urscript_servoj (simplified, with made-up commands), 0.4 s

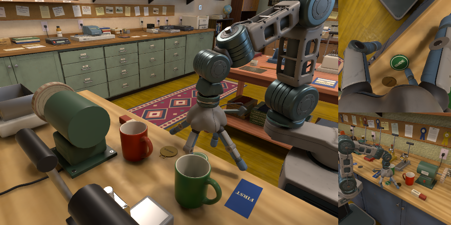R joints -9 -55 2 122 1 57 -27, 358 291 879, 0 -3 -100, 0 100 -3, 95, tips 0 -57 157, 124 0 138, 0 57 157, -124 0 138. Torso joints 502. Camera 84 744 1269, 60 -66 -45, -73 -68 2
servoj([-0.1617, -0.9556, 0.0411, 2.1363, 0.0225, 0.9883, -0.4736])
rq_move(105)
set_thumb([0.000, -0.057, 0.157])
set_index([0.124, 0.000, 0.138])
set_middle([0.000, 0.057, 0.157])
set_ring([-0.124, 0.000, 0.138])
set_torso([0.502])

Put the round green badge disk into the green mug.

servoj([-0.0934, -0.9748, -0.0261, 2.2386, -0.0590, 0.8537, -0.4575])
rq_move(142)
set_thumb([0.000, -0.047, 0.156])
set_index([0.116, 0.000, 0.144])
set_middle([0.000, 0.043, 0.156])
set_ring([-0.116, 0.000, 0.144])
